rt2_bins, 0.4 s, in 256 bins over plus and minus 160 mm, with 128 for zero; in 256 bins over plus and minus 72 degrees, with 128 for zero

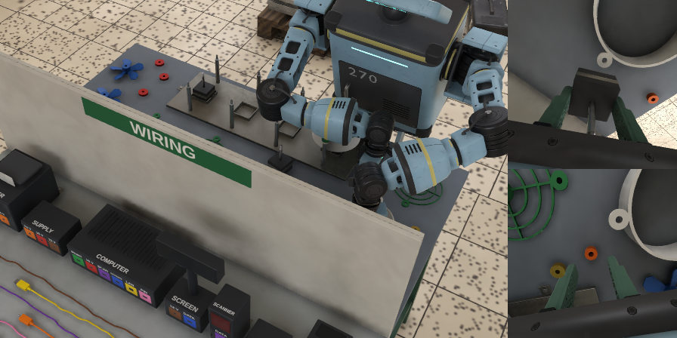R 329 92 65, -1 -1 -100, 100 1 -1, 43. L 584 164 107, 11 2 -99, -50 87 -4, 56. Base. Camera 1595 431 1445, -59 -34 -73, -51 86 1

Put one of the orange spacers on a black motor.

0 126 128 99 128 128 128 156 128 128 128 128 128 128 153 128 128 128
